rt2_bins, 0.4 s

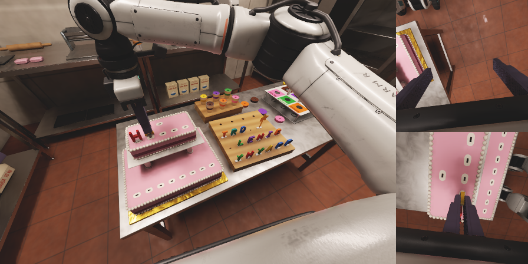R 460 56 264, 0 0 -100, -99 -14 0, 7. L 392 412 320, 0 1 -100, 0 100 1, 128. Base. Head -15 48. Camera 146 -20 558, 65 -17 -74, -26 -97 0

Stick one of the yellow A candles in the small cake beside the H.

0 128 128 121 128 128 128 195 128 128 128 128 128 128 0 128 128 128 128 128
